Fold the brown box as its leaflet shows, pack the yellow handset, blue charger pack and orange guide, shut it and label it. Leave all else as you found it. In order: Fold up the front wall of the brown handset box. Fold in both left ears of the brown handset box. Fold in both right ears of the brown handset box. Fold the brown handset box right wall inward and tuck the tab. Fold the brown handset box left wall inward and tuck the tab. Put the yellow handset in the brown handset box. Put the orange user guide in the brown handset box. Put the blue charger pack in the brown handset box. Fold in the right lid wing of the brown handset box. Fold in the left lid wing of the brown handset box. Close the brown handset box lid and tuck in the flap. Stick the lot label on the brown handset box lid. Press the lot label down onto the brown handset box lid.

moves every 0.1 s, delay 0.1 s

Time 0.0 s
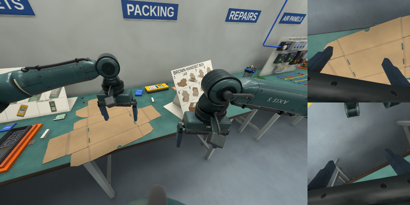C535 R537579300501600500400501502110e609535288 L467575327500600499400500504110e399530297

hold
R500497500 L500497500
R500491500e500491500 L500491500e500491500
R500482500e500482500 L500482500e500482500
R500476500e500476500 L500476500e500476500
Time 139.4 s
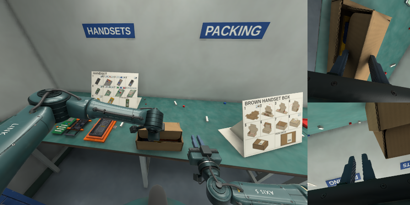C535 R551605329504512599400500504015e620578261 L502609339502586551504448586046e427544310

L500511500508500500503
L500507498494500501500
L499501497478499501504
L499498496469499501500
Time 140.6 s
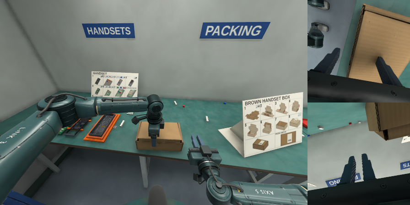C535 R551605329504512599400500504015e620578260 L502614332501600501504499600081e430549310

L499515498
L500509499
hold
hold
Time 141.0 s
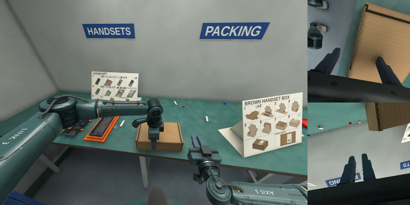C535 R551605329504512599400500504015e620578261 L502618332501600502504498600080e430550310

R524499493499497491529 L497484507500499500460
R548498486497493481500 L493465517502497499460
R560496481497492477500 L487459534508491497460
R559496481497492477500 L482470548513487496460
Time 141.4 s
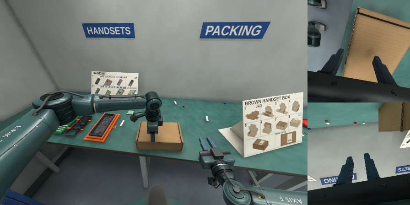C535 R566604324499514599402521496034e630563247 L499607339502600507499493600056e427545310

R559497482496492477500 L478477557515485496460e487487498
R559497482496491477500 L478479557516485497460e492486498
R560497481497492476500 L477478557516485497462
R560497481497492476500 L478480553515487498500
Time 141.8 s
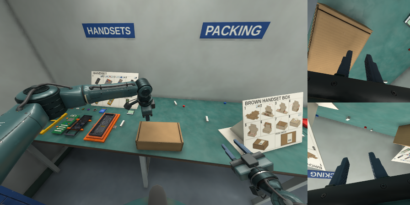C535 R588603317493520598414548484044e635545230 L491599360503596527479475594025e423541309

R559497482497492477500 L486487534510492499500
R560498482496492478500 L495496512
R560498481496492477500e490474476 L500500501
R560497481497492477500
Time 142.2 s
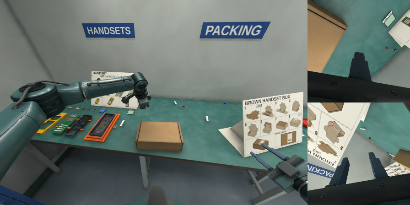C535 R616602308490529595441575471044e631525213 L486594371502593538470465588000e423539309

R559497482497492477500
R559498482497492477500
R559497482497492477500
R555498482497492478500
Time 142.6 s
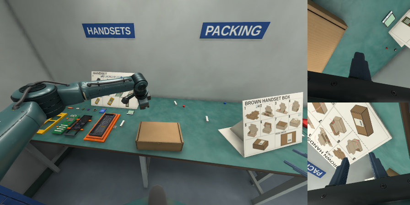C535 R638601301489536593468587463044e629519211 L486594371502593538470465588000e423539309

R535499489498495486500
R513500496
hold
hold
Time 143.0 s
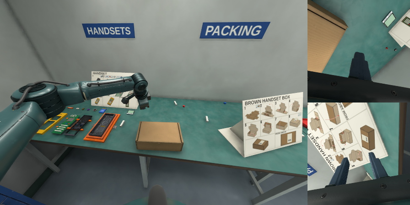C535 R651600297490540591485590459044e629517213 L486594371502593538470465588000e423539309

hold
hold
R499500501
hold
hold
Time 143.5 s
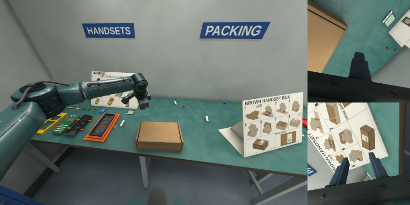C535 R650600297490540591485590459044e629517213 L486594371502593538470465588000e423539309

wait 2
B501497501
B502493501
B503490502
B504487502
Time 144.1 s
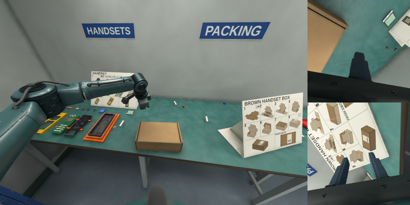C535 R650600297490540591484590459044e629517213 L486594371502593538470465588000e422539309

B505484503
B506480503
B506477503
B507475504
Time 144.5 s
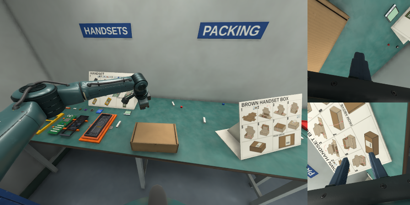C535 R650600297490540591485590459044e628517212 L486594371502593538470465588000e421539309

B508472505
B509470505
B510467505
B510466506
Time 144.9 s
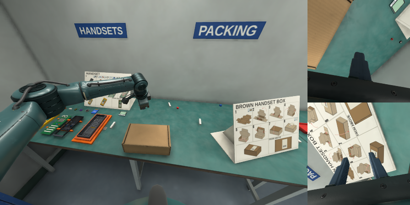C535 R650600297490540591485590459044e628517212 L486594371502593538470465588000e421539308

B511464506
B511462506
B512461506
B512460507
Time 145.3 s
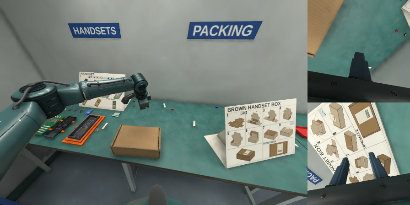C535 R650600297490540591485590459044e627517212 L486594371502593538470465588000e421539308

B512460507
B512460507
B512460506
B512460506
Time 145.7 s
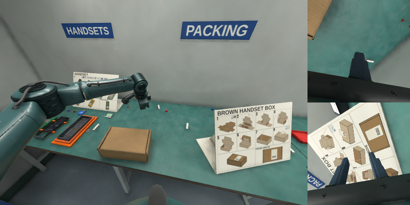C535 R650600297490540591485590459044e629517213 L486594371502593538470465588000e423539309

B512460507
B511461507
B511462506
B511463506
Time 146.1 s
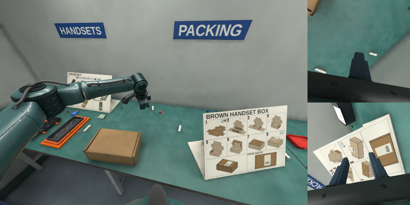C535 R650600297490540591485590459044e627517212 L486595371502593538470465588000e421539308

B511466506
B510467505
B509469505
B508471505
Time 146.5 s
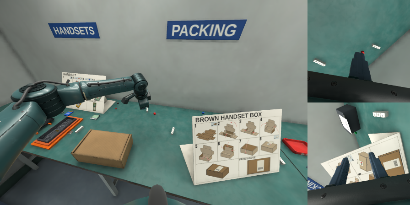C535 R650600297490540591485590459044e629517213 L486594371502593538470465588000e423539309

B507474504
B507477504
B506480503
B505484503
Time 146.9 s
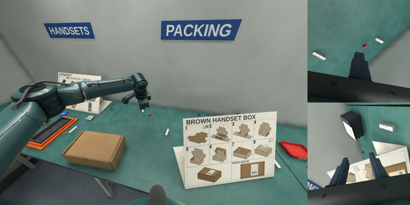C535 R650600297490540591484590459044e628517212 L486594371502593538470465588000e422539309

B504487502
B503490502
B502493501
B501496501
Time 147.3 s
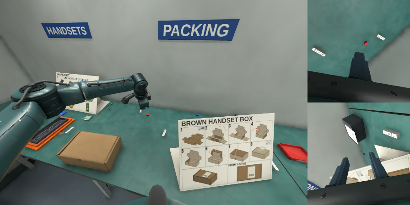C535 R650600297490540591484590459044e629517213 L486595371501593538470465588000e422539309

hold
hold
hold
hold
R497504520501499500500
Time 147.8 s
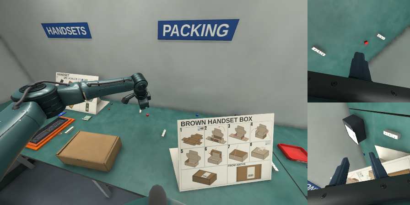C535 R650600297490540591485590459044e629517213 L486594371502593538470465588000e423539309

R494508539501497501500
R492511549501497501500
R494511548502497501500
R493510548502497501500
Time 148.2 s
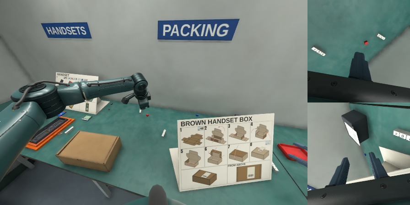C535 R648604313486538591485590460044e632524218 L486595371502593538470465588000e422539309

R493511548501497501500
R493510547501497501500
R494510544502498501500
R496506528
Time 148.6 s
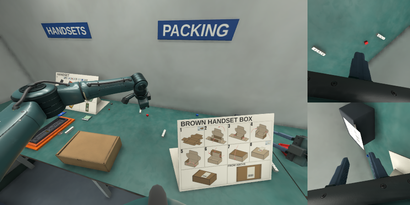C535 R645608333481536591486591461044e635538228 L486594371502593538470465588000e423539309

hold
hold
hold
hold
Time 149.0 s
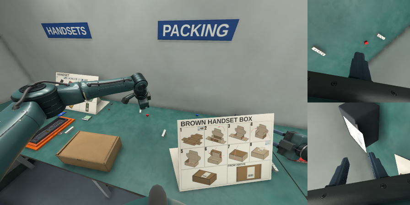C535 R644609338481535592486591462044e635544232 L486594371502593538470465588000e423539309

hold
R501500500500499500500
hold
hold
hold
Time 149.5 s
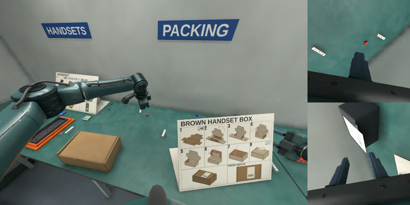C535 R645609338480535592486591462044e635544232 L486594371502593538470465588000e423539309

R500509510506500498500
R501518521511500496500
R500520524509500497500
R500511521504500498500
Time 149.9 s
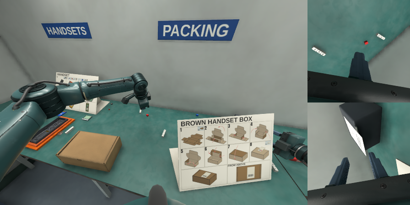C535 R645613342481528594489594469044e635551235 L486594371502593538470465588000e423539309

R499504519
R500502518
R500502512
hold
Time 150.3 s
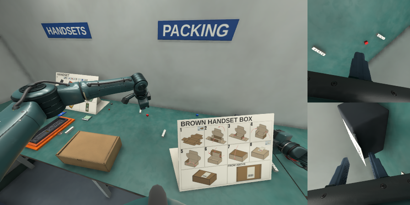C535 R645616351481525595490596473044e632559242 L486594371502593538470465588000e423539309

hold
R500500499500500500460
R500500500500500500460
R500500500500500500461
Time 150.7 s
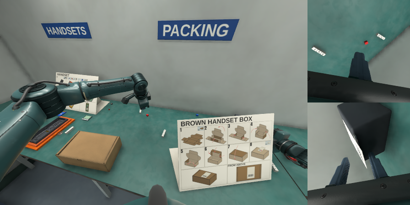C535 R645616351481525595490596473039e632559242 L486594371502593538470465588000e423539309

hold
hold
hold
hold
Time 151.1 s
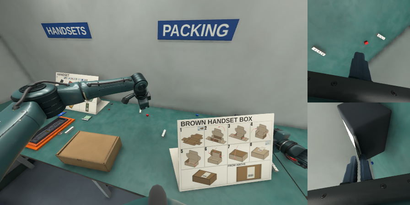C535 R645616351481525595490596472000e632559242 L486594371502593538470465588000e423539309

hold
hold
hold
R499496496
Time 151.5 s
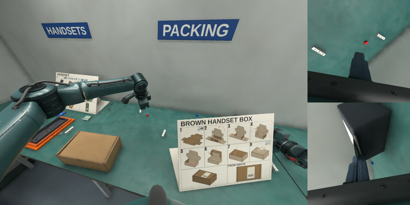C535 R645616351481525595490596472000e632559242 L486594371502593538470465588000e423539309

R497492493
R497488491
R498483493501500500500
R499477492503500499500
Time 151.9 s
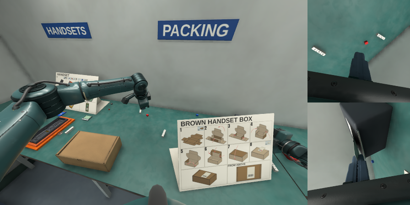C535 R644613349481525595490596473000e634556240 L486594371502593538470465588000e423539309

R499472489504500499500
R503473476503500499500
R507477463502499499500
R511485452
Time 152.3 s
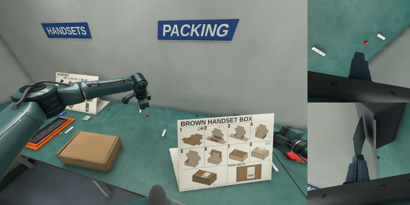C535 R644603343482522596491597477000e635547233 L486595371502593538470465588000e423539309

R512492447e498467479
R511497443
R511499440
R511500438
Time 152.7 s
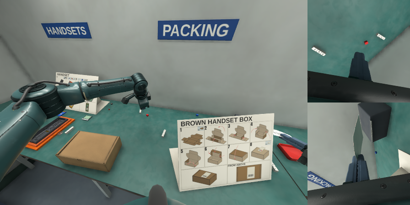C535 R648598322482521596492597477000e634532224 L486594371502593538470465588000e423539309

R511500439
R511500439
R510500443e496490491
R506500464
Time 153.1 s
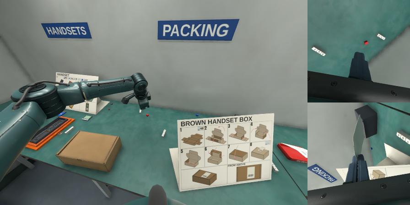C535 R654598293482521596492597477000e632521219 L486594371502593538470465588000e423539309

R502501486
hold
hold
hold
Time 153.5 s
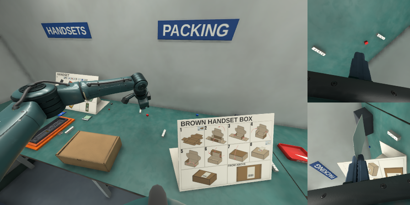C535 R655598286481521596492597477000e632521218 L486594371502593538470465588000e423539309

hold
B499501500
B498504499
B496507498
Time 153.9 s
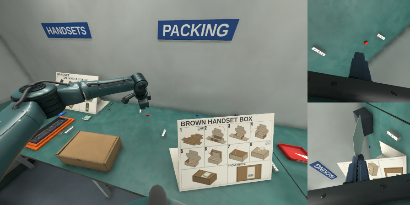C535 R655598286481521596491597477000e631521218 L486594371502593538470465588000e422539309

R499499500 B493512497
B490516497
B488520496
B486523495
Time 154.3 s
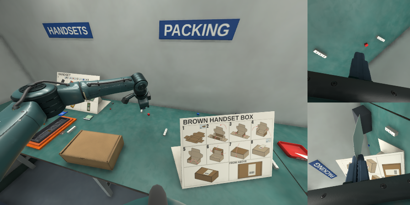C535 R654598286481521596491597477000e631521218 L486594371501593538470465588000e422539309

B484526493
B482529493
B481531493
B479534492
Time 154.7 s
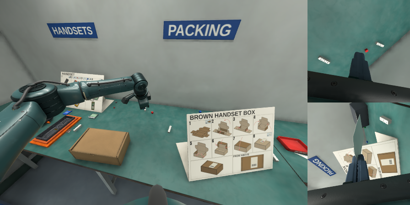C535 R654598286481521596491597477000e631521218 L486594371502593538470465588000e422539309

B478536491
B477538491
B477539491
B476540491
